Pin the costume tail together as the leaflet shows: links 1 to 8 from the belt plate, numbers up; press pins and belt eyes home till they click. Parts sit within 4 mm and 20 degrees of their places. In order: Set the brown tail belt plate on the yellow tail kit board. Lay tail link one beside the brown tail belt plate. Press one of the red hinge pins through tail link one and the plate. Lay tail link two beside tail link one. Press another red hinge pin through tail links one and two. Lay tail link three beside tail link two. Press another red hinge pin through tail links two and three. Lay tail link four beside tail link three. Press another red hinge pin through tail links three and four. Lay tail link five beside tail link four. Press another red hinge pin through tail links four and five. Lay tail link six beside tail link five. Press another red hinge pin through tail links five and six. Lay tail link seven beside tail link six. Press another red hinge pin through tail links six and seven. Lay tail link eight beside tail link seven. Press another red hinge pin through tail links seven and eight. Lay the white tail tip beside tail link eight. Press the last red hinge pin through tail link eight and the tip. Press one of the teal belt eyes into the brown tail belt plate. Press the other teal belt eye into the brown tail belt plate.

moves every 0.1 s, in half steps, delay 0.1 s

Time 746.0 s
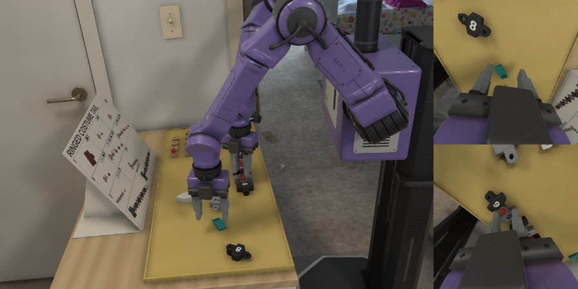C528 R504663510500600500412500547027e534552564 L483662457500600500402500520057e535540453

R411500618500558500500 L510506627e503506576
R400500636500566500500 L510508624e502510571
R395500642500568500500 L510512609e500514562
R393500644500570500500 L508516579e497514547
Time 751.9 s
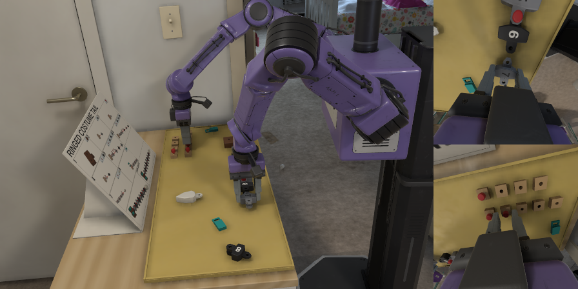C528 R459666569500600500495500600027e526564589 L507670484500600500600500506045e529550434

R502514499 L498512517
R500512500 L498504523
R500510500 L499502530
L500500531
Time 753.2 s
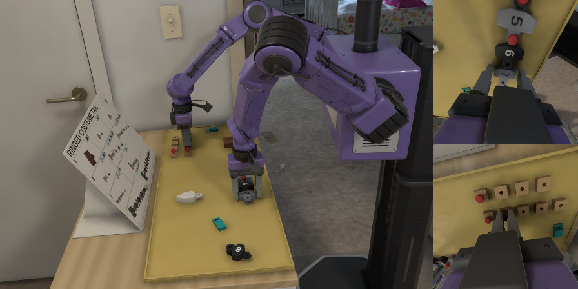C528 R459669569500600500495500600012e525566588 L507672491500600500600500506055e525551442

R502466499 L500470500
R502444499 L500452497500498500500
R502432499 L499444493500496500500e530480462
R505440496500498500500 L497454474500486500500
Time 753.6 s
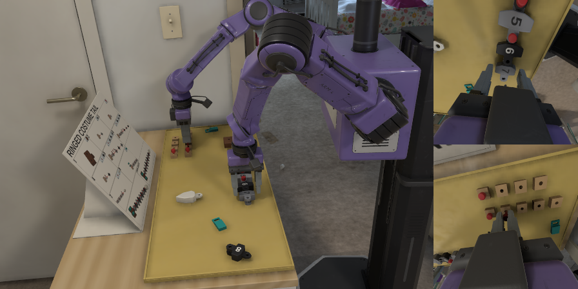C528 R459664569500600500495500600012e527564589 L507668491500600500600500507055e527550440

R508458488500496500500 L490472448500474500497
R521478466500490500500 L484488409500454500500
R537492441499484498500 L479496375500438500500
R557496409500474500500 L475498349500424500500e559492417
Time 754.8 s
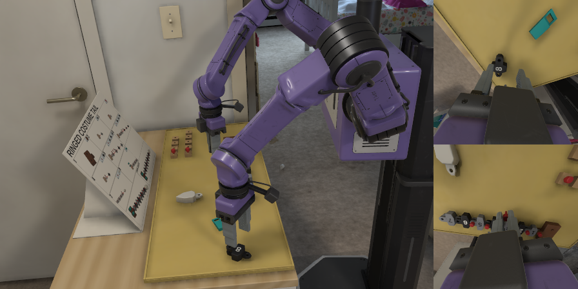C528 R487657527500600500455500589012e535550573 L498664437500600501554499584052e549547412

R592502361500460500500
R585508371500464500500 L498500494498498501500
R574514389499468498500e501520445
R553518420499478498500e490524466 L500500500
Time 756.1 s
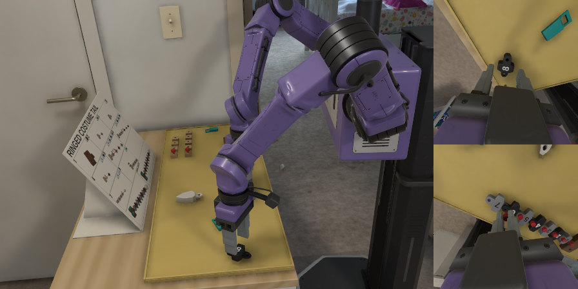C528 R507661497500600500431500572012e536553556 L498665434500600500550500587052e549547412

R499524496e484522500 L500528500
R500530497e481524503 L498532501
R500534500e480526501 L498530501
R500534500e480526501 L500524503
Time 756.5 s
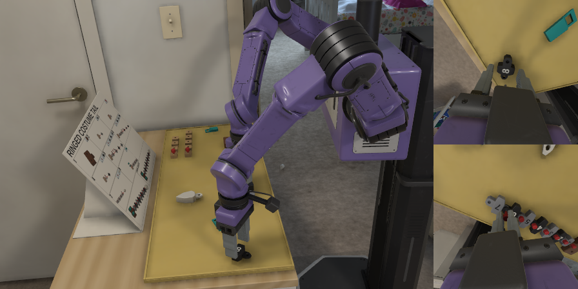C528 R507663496500600500431500572012e534556556 L498669434500600500550500587052e546549412

R500532500e481526503 L501516502
R500530500e483526501 L500512500
R500522500e488518502
Re492514499
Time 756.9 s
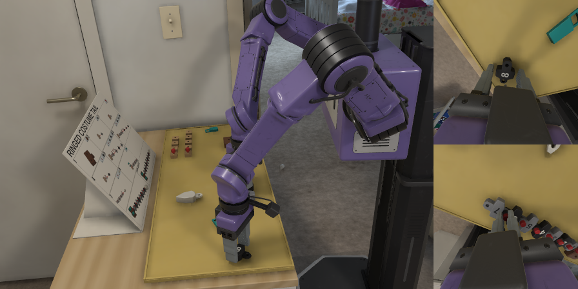C528 R507668496500600500431500572012e532559556 L498672434500600500550500587052e544550412

hold
hold
hold
R500504500
R500502500502500499515e495506507 L500500500502500499474
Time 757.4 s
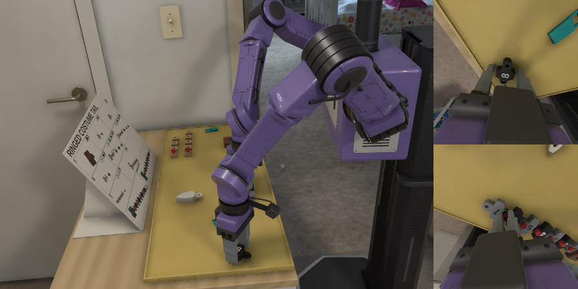C528 R507669496500600500431500572012e531561556 L498672434500600500550500587052e543550412

Re494506508
hold
hold
hold
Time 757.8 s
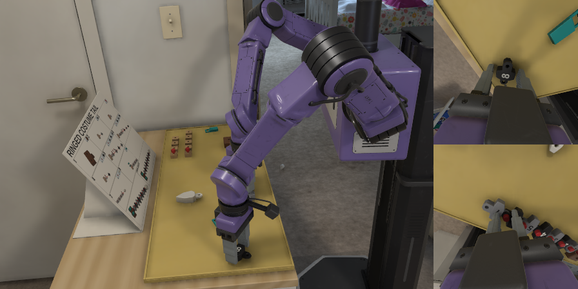C528 R506669496500600500430500572027e530562557 L498673434500600500550500587041e544551412

hold
R500496500 L500496500
R500486500 L500482500
R500474500 L500462500
R498466504 L501440502500498500500
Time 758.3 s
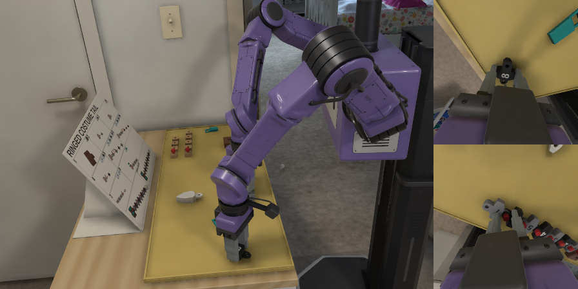C528 R506669496500600500431500572027e530561557 L498672434500600500550500587039e544550412

R493464511500502500500 L501430504500494500500
R476472528500506500500 L504442515500478500500e534470513
R454484548500510500500 L506464526499458498500e513468531
R428494576500516500500 L512484545499428498500e492464559
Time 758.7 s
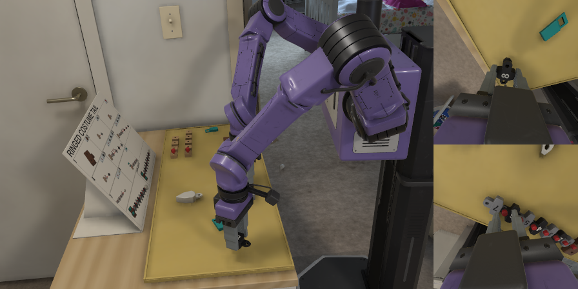C528 R506663497500600500431500573027e531558560 L498662435500600500547500588039e551546412

R406500599500520500500 L516494562499402498500
R391500617500524500500 L520498574500382500500
R385500625500524500500e480522579 L523498580500372500500
R382500627500526500500 L524500582501368502500
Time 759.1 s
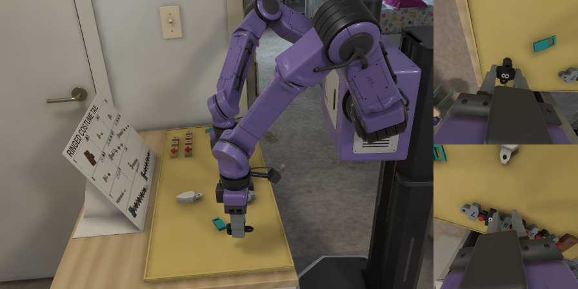C528 R493663510500600500438500579027e529559569 L500660443500600500504500600039e548540424

R382500627500526500500 L522500583501366502500
R380502628500526500500 L522502583501364502500
R380500628501526502500 L522500583500364500500e501484614
R382500627501524502500 L524500582500366500500e507490606
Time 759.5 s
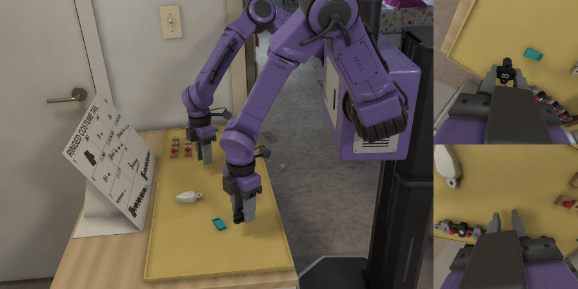C528 R474663530501600500450501587027e526564580 L504660455500600500437500577039e546534444

R385500625501524502500 L521504579502372499500e510496599
R395504614501522502500 L519520567503392500500e499506587
R410508598501520502500 L515534552503414500500e484516571
R434514571501514502500 L510544534501444502500e470522546
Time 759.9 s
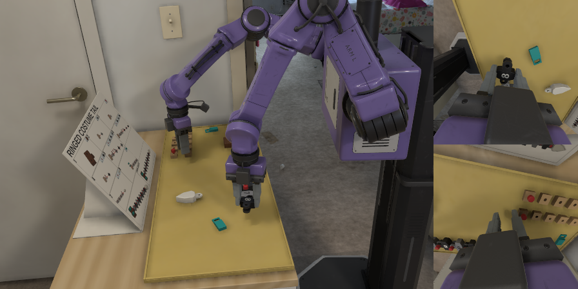C528 R456663549501600500462500592027e522572586 L507661468500600499402500518039e547533461

R458516543501510502500 L505544519e468524527
R477512519 L504532507500486500500
L501518502
hold
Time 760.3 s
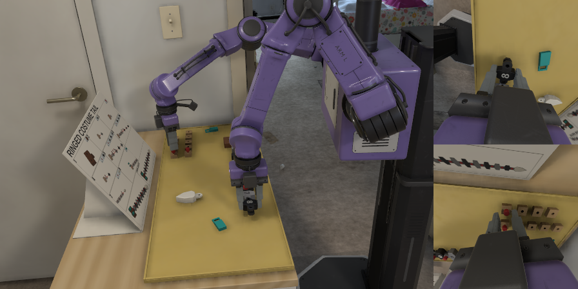C528 R447665559501600500468500595027e520579586 L508668472500600500400500494039e543536467

R500500500
hold
hold
R500504500 L500512500
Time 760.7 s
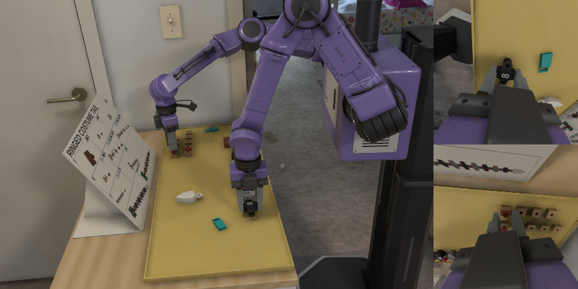C528 R447665559500600500468500595027e520580586 L508669472500600500400500493039e542537467

R502508499 L500522500
R502512499 L501526502
R502514499 L499520506
R502514499 L500512516
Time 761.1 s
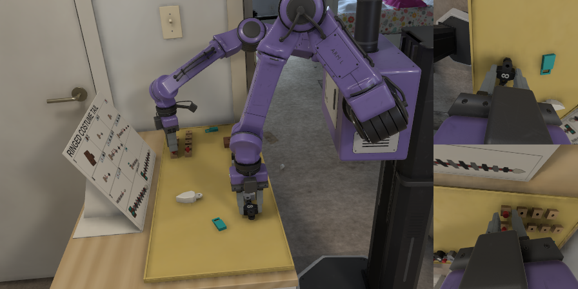C528 R447666559500600500468500595027e520580586 L508672472500600500400500493039e540539468

R503512500 L499504524
R501510502498500501500 L499502530
R500508500 L499500530
L498500525
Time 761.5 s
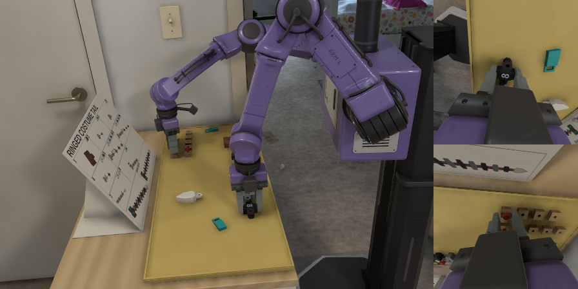C528 R447668559500600500468500595027e520581586 L508672476500600500400500493039e539540470

L498500520
L499500511
R500500500500500500473 L499500506501500502510
hold
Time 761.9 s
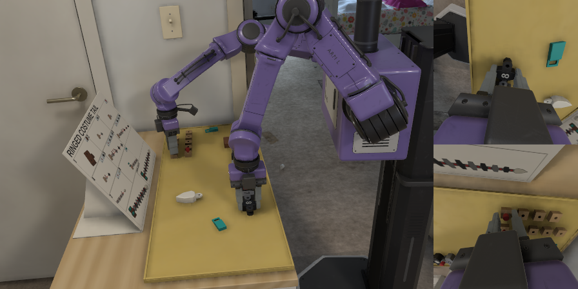C528 R447669559500600500468500595027e520581586 L508673479500600500400500493040e539540472

hold
hold
R500498500 L500496500
R500482500 L500484500
R500464500 L500468500
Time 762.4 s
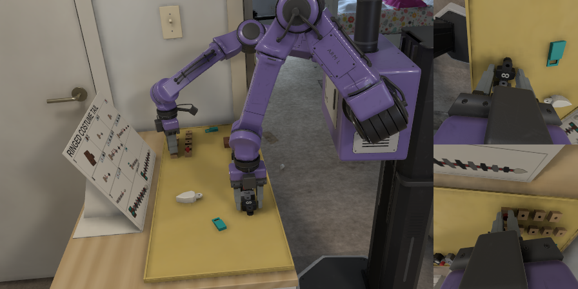C528 R447669559500600500468500595012e520581586 L508672479499600500400499493049e540540472

R500442500 L500450500500502500500
R504432499 L496442498500506500500
R508440494500496500500 L481452490499520498500
R516460484500490500500e508474509 L459470482499538498500
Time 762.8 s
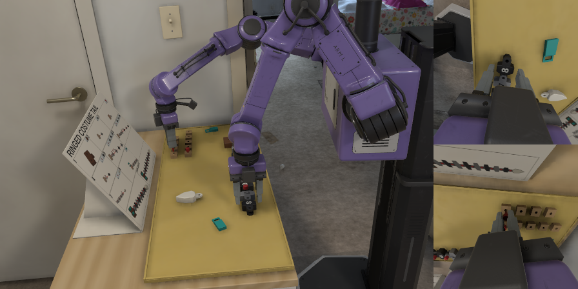C528 R447662559500600500468500595012e521577587 L507666479499600500400499494049e545536471

R534482459502478499500 L426486468499566498500
R552494431502462499500 L399494457500592500500
R577500399500446497500 L380496447502610499500
R598498377499434498500 L369496440500620500500e428546396
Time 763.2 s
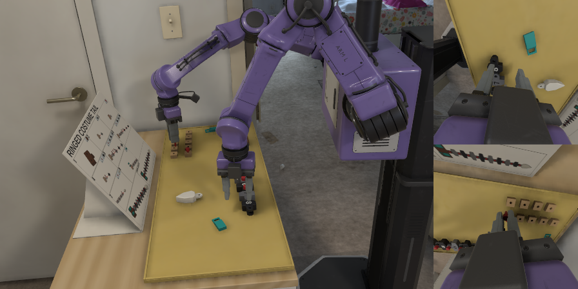C528 R450657556499600500462500593012e523573587 L501662476500600500401500516049e542536465

R610498364499426498500 L365496438500624500500
R615498360500422500500e510470468 L365498438500624503500
R616500359500422500500e506478461 L376498442500614503500
R616500359499422498500 L392498449500600503500
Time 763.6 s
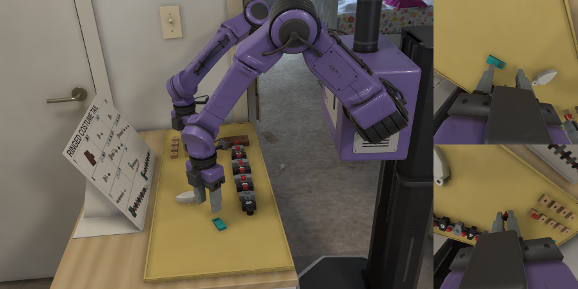C528 R467657535500600500429500571012e525566584 L478662466501600501437500578049e531544448

R616500359499422498500 L421498464498572501500
R616500359499422498500 L451498479498546501500
R616500359500422500500e501506426 L475498489498524501500
R615502360500422500500 L490498498
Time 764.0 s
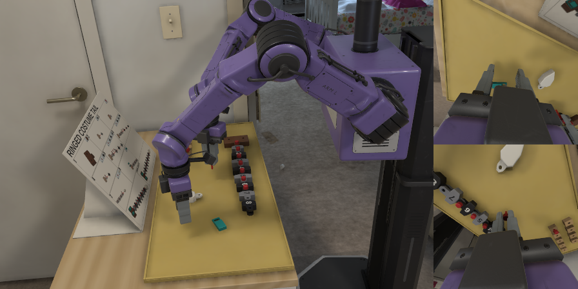C528 R485657512500600500406500535012e525564575 L464662459501600500478500598049e525553439

R605506370500428500500
R593512386499438498500
R567518418499454498500
R545520447499470498500
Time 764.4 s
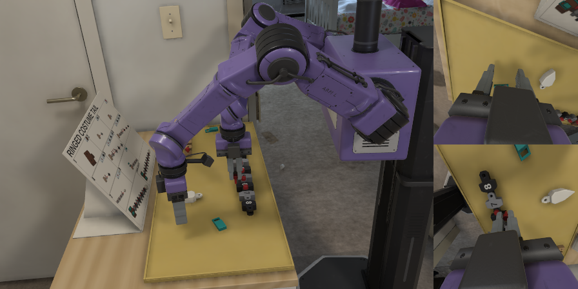C528 R502658492500600501400500496012e526566563 L463661459500600500483500598049e524554438

R522516474
hold
hold
hold
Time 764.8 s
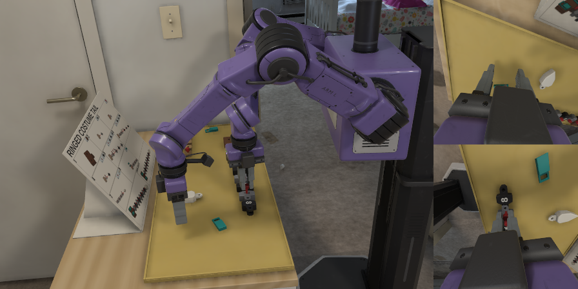C528 R507660485500600500402500483012e526569558 L462661459500600500482500598049e524554438

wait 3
R500500503
hold
hold
R501500502
hold
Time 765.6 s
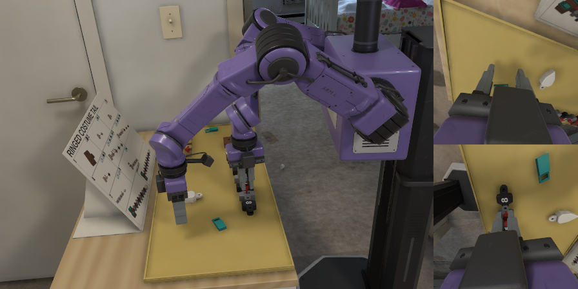C528 R507660485500600500401500483012e526569558 L462661459500600500482500598049e524554438

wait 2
R502506499
R502514499
R503524497
R502530499
R502534499e493520495
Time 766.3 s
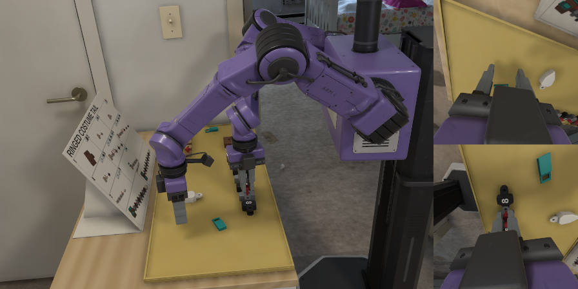C528 R507662485500600500401501483012e526569557 L462661459500600500482500598049e524554438

R500536500498500501500e492522496
R500534500
R498532501
R500522500
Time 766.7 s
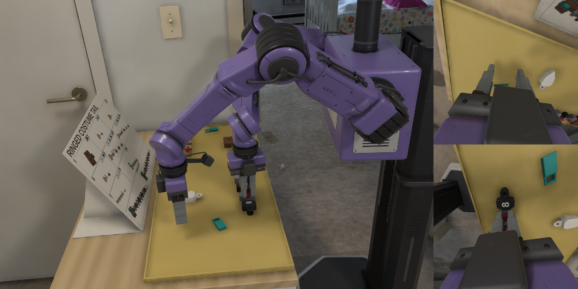C528 R508667485500600500401500483012e525572556 L463661459500600500482500598049e524554438

hold
hold
R500510500
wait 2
R500506500
R500504500500500500515
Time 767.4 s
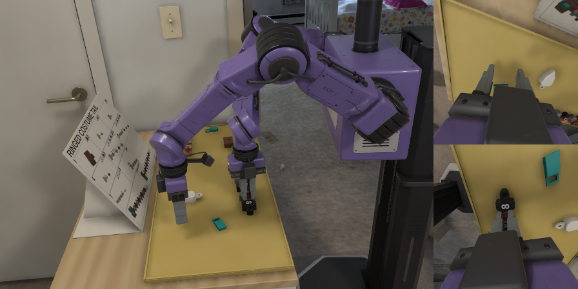C528 R508669485500600500401500483012e525573556 L463661459500600500482500598049e524554438

hold
hold
hold
R501494502
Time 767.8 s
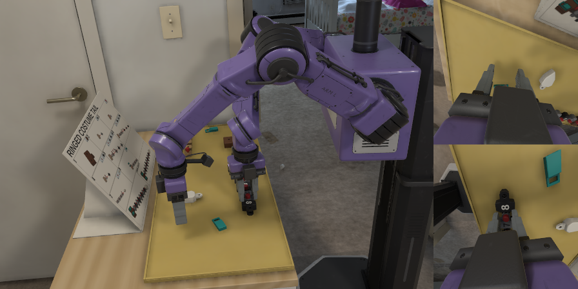C528 R508669485500600500401500483027e525573556 L462662459500600500482500598049e524554438

R498484501
R498474501 L500500503
R495464504500502500500 L501500510
R493464511500506500500 L501500517
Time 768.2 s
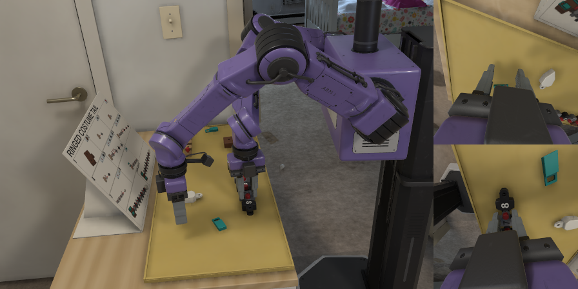C528 R507667485500600500401500483027e525572557 L462661459500600500482500598049e524554438

R481472534500518500500 L503502529
R465484561502532499500 L503502541
R442494593502550499500e494480565 L505502556
R424498618500564500500e496480579 L505502571
